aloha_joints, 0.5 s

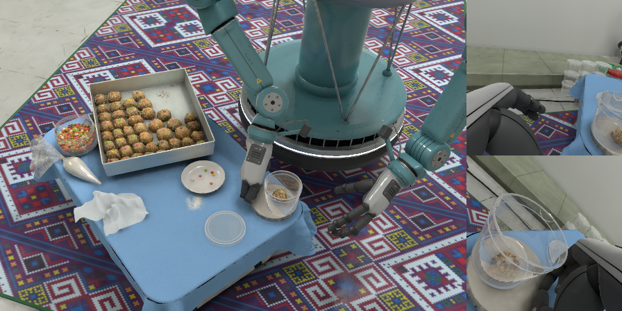R joints 34 9 -73 55 -39 -50 106, 424 -95 8, 2 -3 -100, 99 -12 3, 0, tips 18 37 106, 19 53 108, 6 43 69. L joints 29 15 -51 39 3 29 74, 428 92 38, 3 -75 -66, -100 -4 0, 95, tips 15 8 124, 21 -102 125, 4 -102 126. Torso joints 25. Camera 1102 39 851, -67 -18 -72, -28 96 2
[0.510, 0.266, -0.895, 0.679, 0.055, 0.501, 1.293, 0.99, 0.015, 0.008, 0.124, 0.021, -0.102, 0.125, 0.004, -0.102, 0.126, 0.590, 0.158, -1.270, 0.956, -0.675, -0.869, 1.844, 0.00, 0.018, 0.037, 0.106, 0.019, 0.053, 0.108, 0.006, 0.043, 0.069, 0.025]

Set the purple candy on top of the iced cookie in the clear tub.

[0.510, 0.266, -0.895, 0.680, 0.055, 0.501, 1.293, 0.99, 0.015, 0.008, 0.125, 0.022, -0.102, 0.126, 0.004, -0.101, 0.125, 0.590, 0.157, -1.270, 0.953, -0.675, -0.868, 1.845, 0.01, 0.018, 0.034, 0.106, 0.018, 0.057, 0.107, 0.006, 0.043, 0.070, 0.025]
